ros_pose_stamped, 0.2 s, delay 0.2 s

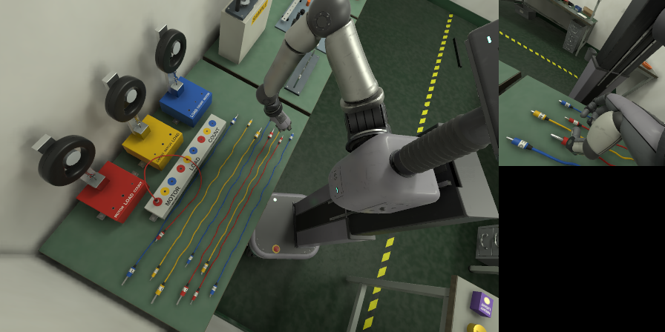R 222 -302 92, -8 -32 -94, -78 61 -14, 11, tips 14 23 91, 14 56 92, 5 37 62, -8 34 55. Base. Camera 474 205 891, -15 -36 -92, -99 -2 17
pose: {position: {x: 0.2221, y: -0.3022, z: 0.0917}, orientation: {x: 0.423, y: -0.891, z: 0.130, w: 0.105}}
gripper: {position: 0.0114}
thumb: {thumb_x: 0.0142, thumb_y: 0.0225, thumb_z: 0.0906}
index: {index_x: 0.0143, index_y: 0.0562, index_z: 0.0919}
middle: {middle_x: 0.0055, middle_y: 0.0369, middle_z: 0.0620}
ring: {ring_x: -0.0082, ring_y: 0.0335, ring_z: 0.0553}
base: {forward: 0.0000, left: 0.0000, turn_left: 0.000}

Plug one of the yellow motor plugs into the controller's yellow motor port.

pose: {position: {x: 0.1897, y: -0.3304, z: 0.0388}, orientation: {x: 0.486, y: -0.833, z: 0.137, w: 0.227}}
gripper: {position: 0.0118}
thumb: {thumb_x: 0.0137, thumb_y: 0.0225, thumb_z: 0.0907}
index: {index_x: 0.0142, index_y: 0.0559, index_z: 0.0918}
middle: {middle_x: 0.0055, middle_y: 0.0370, middle_z: 0.0622}
ring: {ring_x: -0.0083, ring_y: 0.0340, ring_z: 0.0548}
